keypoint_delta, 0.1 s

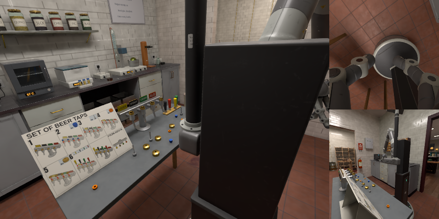R 646 374 675, 0 100 0, 23 0 -97, 33, tips 0 -29 176, 30 122 159, 0 27 178, -30 122 159. Base. Camera 1392, -3 42 91, 100 6 0

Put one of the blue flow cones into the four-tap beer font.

R500500500501500495499500504t500500500i500504496m500500500r500504496 B558500500
